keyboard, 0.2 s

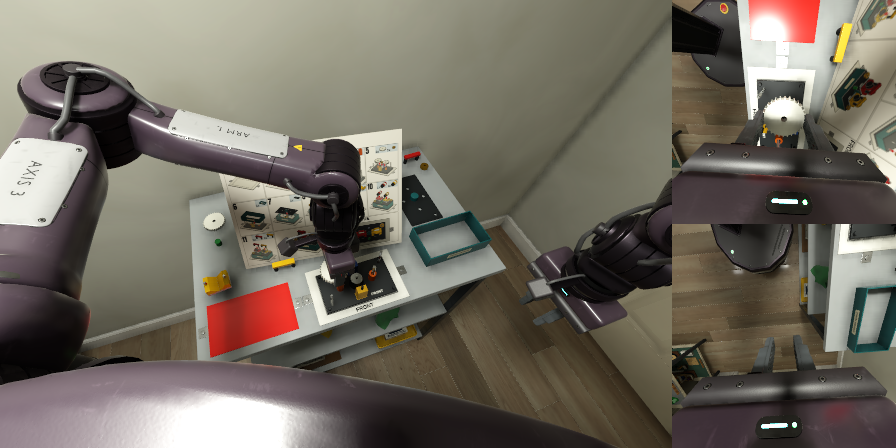R 344 497 160, 0 100 0, -31 0 95, 26. L -4 572 274, -1 100 0, -27 0 96, 56. Base. Head 9 56. Camera 688, 0 83 56, 100 0 0

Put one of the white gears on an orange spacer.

L> d12 f13 s3 q2 x10
